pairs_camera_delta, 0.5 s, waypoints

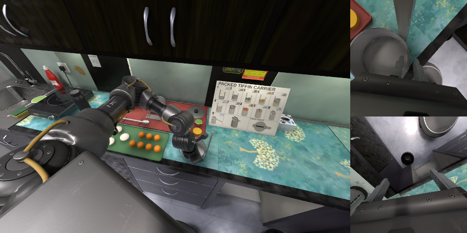R 606 317 156, 0 72 69, -84 -38 39, 110. L 122 211 655, 42 55 72, 30 67 -68, 26. Base. Head 33 44. Camera 664, 0 -72 -69

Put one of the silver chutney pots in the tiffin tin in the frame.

R: position x=+0 y=+0 z=+0 | L: position x=-1 y=-78 z=+11 rotation rx=-4.3 ry=-15.5 rz=-1.6 | base forward=+0 left=+0 turn_left=+0.0
